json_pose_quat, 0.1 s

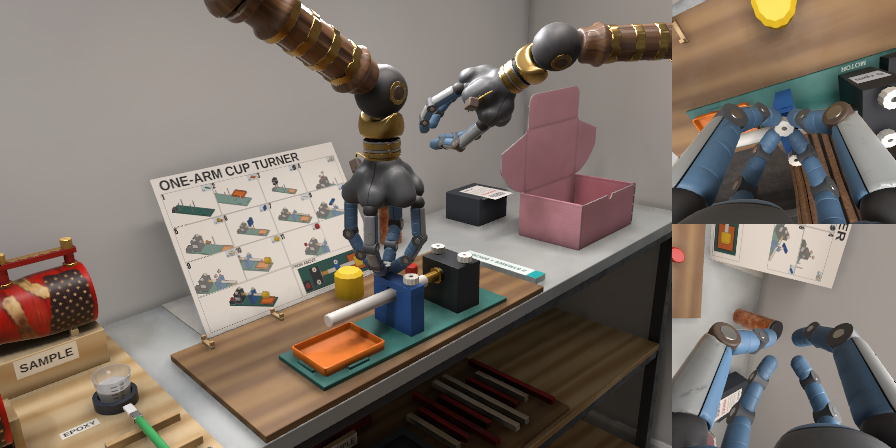R 680 -240 291, 79 21 -57, 59 -51 63, 34, tips 0 -27 179, 26 0 178, 0 27 179, -26 0 178. L 542 44 128, 1 0 -100, 45 -89 0, 19, tips 0 19 177, 19 0 177, 0 -19 177, -20 0 177. Base. Camera -145 686 515, 74 -59 -32, -63 -77 -5
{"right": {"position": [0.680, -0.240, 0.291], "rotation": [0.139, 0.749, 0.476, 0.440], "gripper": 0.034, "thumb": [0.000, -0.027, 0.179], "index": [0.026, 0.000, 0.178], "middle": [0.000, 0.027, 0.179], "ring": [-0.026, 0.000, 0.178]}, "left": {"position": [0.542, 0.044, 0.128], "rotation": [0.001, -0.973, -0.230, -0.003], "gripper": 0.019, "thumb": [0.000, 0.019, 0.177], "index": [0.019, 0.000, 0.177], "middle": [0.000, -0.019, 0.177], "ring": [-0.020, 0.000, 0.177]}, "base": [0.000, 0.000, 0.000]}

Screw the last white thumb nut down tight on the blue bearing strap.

{"right": {"gripper": 0.033, "thumb": [0.000, -0.026, 0.179], "index": [0.027, 0.000, 0.178]}, "left": {"position": [0.543, 0.044, 0.129], "rotation": [-0.001, -0.992, -0.127, 0.001], "gripper": 0.004, "thumb": [0.000, 0.007, 0.171], "index": [0.001, 0.003, 0.167], "middle": [0.001, -0.001, 0.167], "ring": [-0.001, -0.002, 0.166]}}
